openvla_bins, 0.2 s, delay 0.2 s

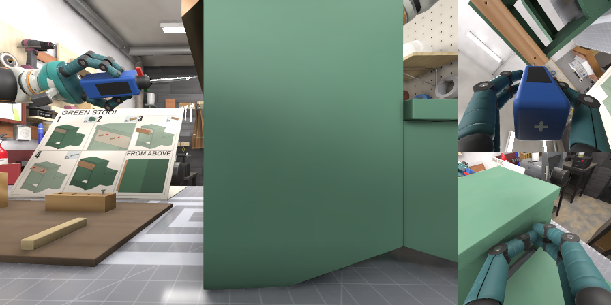R 162 -157 405, -67 47 57, 65 0 76, 0, tips 0 -2 142, 12 5 147, -12 3 147. L -236 -150 410, 100 -4 4, 0 71 71, 35, tips 0 29 145, 12 -23 146, -12 -23 145. Base. Head 25 0. Camera 1080, 0 -100 0

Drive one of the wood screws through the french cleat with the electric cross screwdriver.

128 128 128 128 128 128 0 128 128 128 128 128 128 128 128 128 122 128 128 128 128 128 41 128 128 128 128 128 128 128 128 128 128 128 128 128 128
